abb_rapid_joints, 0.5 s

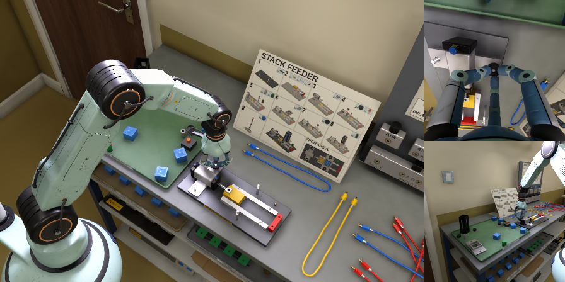R joints 21 31 103 2 40 -1, 465 -182 953, 2 -1 -100, 93 -38 2, 13, tips 0 -15 146, 13 8 147, -11 7 146. Torso joints 310. Base. Camera -181 -621 2104, 49 35 -80, 57 -82 -1
MoveAbsJ [21.0,31.1,102.8,2.5,40.3,-0.7], vmax, fine, tool0;
g_MoveTo 13.1;
Set_thumb [0.0,-15.3,146.1];
Set_index [13.1,7.8,146.7];
Set_middle [-10.8,7.4,145.6];
Set_torso [309.9];
Set_base [0.0,0.0,0.0];

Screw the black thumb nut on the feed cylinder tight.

MoveAbsJ [21.0,31.9,102.4,2.7,40.8,66.6], vmax, fine, tool0;
g_MoveTo 16.8;
Set_thumb [0.0,-14.7,146.6];
Set_index [13.1,7.7,146.7];
Set_middle [-17.8,7.4,149.6];
